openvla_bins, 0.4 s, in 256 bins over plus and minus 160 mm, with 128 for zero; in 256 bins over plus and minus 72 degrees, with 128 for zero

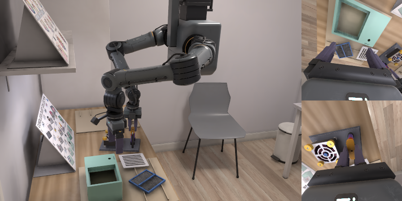R -100 157 1609, -2 93 36, 100 3 -2, 21. L -148 185 1205, -3 93 36, -41 -34 85, 94. Base. Camera 1653, 2 -93 -36

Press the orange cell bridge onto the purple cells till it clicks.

128 130 129 128 128 128 0 128 128 128 128 128 128 255 128 128 128
